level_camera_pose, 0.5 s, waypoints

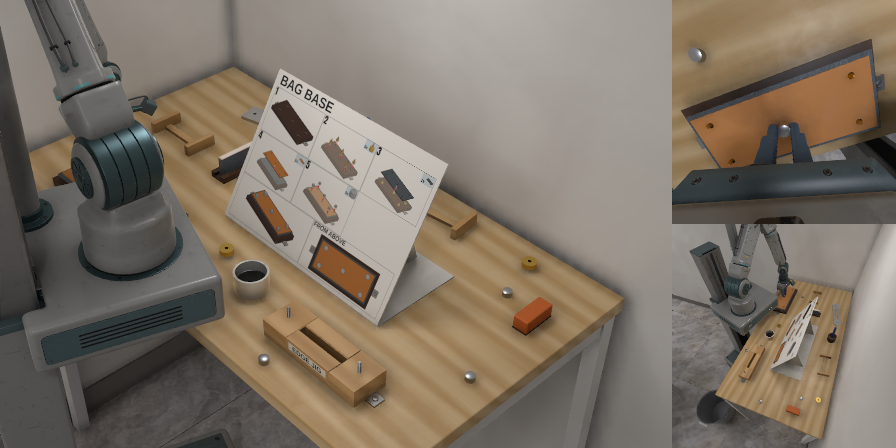R -425 1143 1602, 1 100 0, 47 0 -88, 16. Base. Camera 1202, 0 62 79, 100 0 0
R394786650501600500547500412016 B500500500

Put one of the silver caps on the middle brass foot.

R396782652501600500547500411000
